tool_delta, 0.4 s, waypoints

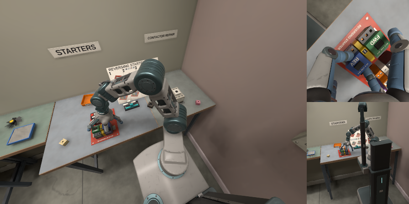R -313 625 305, -23 97 -8, -38 -1 92, 33, tips 0 -26 156, 98 0 155, 0 26 156, -98 0 155. Base. Camera 696, 0 78 63, 100 0 0

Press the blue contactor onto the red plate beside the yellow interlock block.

R500500498500499500486t500514494i500500500m500479490r500500500 B500500500
